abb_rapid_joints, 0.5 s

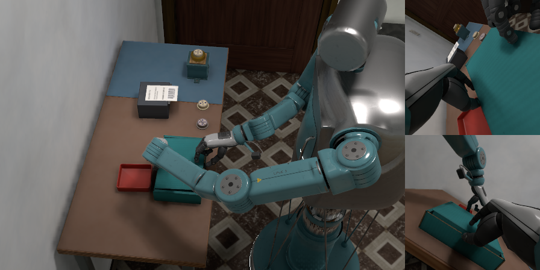R joints 13 9 -54 114 -33 -64 62, 436 20 926, 43 24 -87, 90 0 44, 13, tips 15 27 124, 15 67 126, 6 44 74. L joints 72 11 -80 50 96 -49 -65, 589 20 901, 21 0 -98, -5 100 -1, 12, tips 13 -28 124, 15 -67 125, 7 -43 72. Torso joints 369. Base. Camera 349 962 2213, 6 -63 -77, -100 -9 0
T_ROB_R: MoveAbsJ [13.3,9.3,-53.5,113.7,-32.6,-64.2,61.9], vmax, fine, tool0;
T_ROB_R: g_MoveTo 13.3;
T_ROB_R: Set_thumb [15.1,27.2,124.3];
T_ROB_R: Set_index [14.7,67.1,125.7];
T_ROB_R: Set_middle [6.4,44.0,73.7];
T_ROB_L: MoveAbsJ [71.6,11.5,-80.0,50.2,96.4,-48.6,-65.0], vmax, fine, tool0;
T_ROB_L: g_MoveTo 12.4;
T_ROB_L: Set_thumb [13.1,-27.6,124.5];
T_ROB_L: Set_index [15.3,-67.1,125.3];
T_ROB_L: Set_middle [6.7,-43.0,72.4];
Set_torso [369.3];
Set_base [0.0,0.0,0.0];

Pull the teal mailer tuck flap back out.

T_ROB_R: MoveAbsJ [14.9,9.4,-53.6,112.6,-31.5,-64.1,62.5], vmax, fine, tool0;
T_ROB_R: g_MoveTo 14.2;
T_ROB_R: Set_thumb [15.1,26.2,124.3];
T_ROB_R: Set_index [15.3,67.4,126.0];
T_ROB_R: Set_middle [6.0,44.3,73.4];
T_ROB_L: MoveAbsJ [71.5,11.4,-80.0,50.1,96.4,-48.5,-65.1], vmax, fine, tool0;
T_ROB_L: g_MoveTo 12.2;
T_ROB_L: Set_thumb [14.9,-27.7,124.0];
T_ROB_L: Set_index [15.3,-67.2,125.3];
T_ROB_L: Set_middle [6.7,-43.0,72.6];
Set_base [0.1,0.1,0.0];
